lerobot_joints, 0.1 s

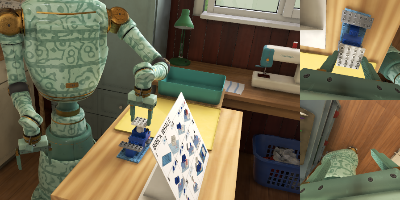R joints 3 -1 -6 96 36 -114 43, 358 -203 713, 0 0 -100, 0 -100 0, 110. L joints 49 34 -46 99 104 -135 51, 475 221 922, 0 0 -100, -69 -73 0, 63. Torso joints 367. Base. Camera 1562 -251 1579, -82 38 -43, 39 92 7
{"right_j1.pos": 3.0, "right_j2.pos": -1.3, "right_j3.pos": -5.7, "right_j4.pos": 95.7, "right_j5.pos": 36.2, "right_j6.pos": -114.2, "right_j7.pos": 43.2, "right_grip.pos": 100, "left_j1.pos": 49.2, "left_j2.pos": 34.1, "left_j3.pos": -45.6, "left_j4.pos": 98.6, "left_j5.pos": 104.5, "left_j6.pos": -135.2, "left_j7.pos": 51.3, "left_grip.pos": 57, "t1.pos": 367.3, "forward.pos": 0.0, "left.pos": 0.0, "turn_left.pos": 0.0}

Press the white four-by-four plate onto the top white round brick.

{"right_j1.pos": 3.0, "right_j2.pos": -1.2, "right_j3.pos": -5.7, "right_j4.pos": 95.6, "right_j5.pos": 36.2, "right_j6.pos": -114.1, "right_j7.pos": 43.2, "right_grip.pos": 100, "left_j1.pos": 49.2, "left_j2.pos": 34.0, "left_j3.pos": -45.6, "left_j4.pos": 98.4, "left_j5.pos": 104.5, "left_j6.pos": -135.2, "left_j7.pos": 51.2, "left_grip.pos": 48, "t1.pos": 367.6, "forward.pos": 0.0, "left.pos": 0.0, "turn_left.pos": 0.0}
